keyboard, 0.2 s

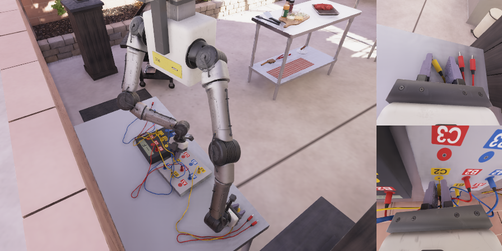R -91 1094 916, -24 91 -35, 82 0 -57, 11. L 222 1141 612, 72 45 52, 58 0 -81, 31. Base. Camera 1163, -1 68 73, 100 2 0

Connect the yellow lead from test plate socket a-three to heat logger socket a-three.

R> d1 f1 w1 x5 L> x31
